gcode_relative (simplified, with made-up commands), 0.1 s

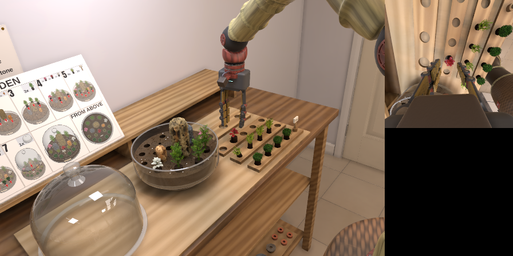R 504 -482 106, 3 5 -100, -99 14 -2, 46. Camera 223 422 644, 38 -77 -51, -92 -39 -9

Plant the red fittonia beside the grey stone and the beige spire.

G91 G1 X0.3 Y0.3 Z0.1 A-0.6 B0.2 C0.4 S46.2
